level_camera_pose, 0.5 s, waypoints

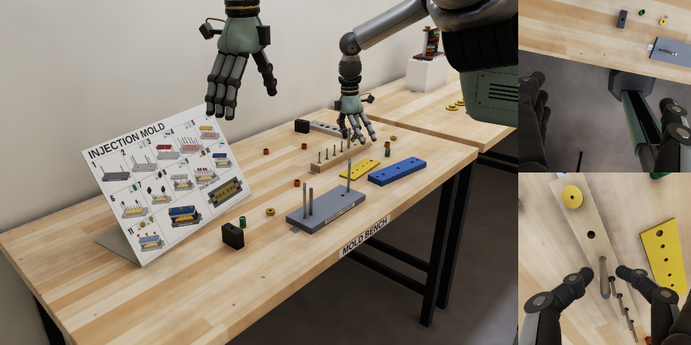R 290 582 1425, 3 100 -6, 45 -7 -89, 25, tips 0 -22 145, 23 102 129, 0 21 147, -23 102 129. L -31 242 794, 0 100 0, 62 0 78, 126, tips 0 76 145, 23 -74 147, 0 -74 147, -23 -74 147. Base. Camera 655, -2 45 89, 100 4 0
R572646606503600494545493411025t500500500i500500500m500500500r500500500 L492561448500600500562500578126t500500500i500500500m500500500r500500500 B500500500

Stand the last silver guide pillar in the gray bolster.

R573645606503600493545492411008t500508500i500499501m500490500
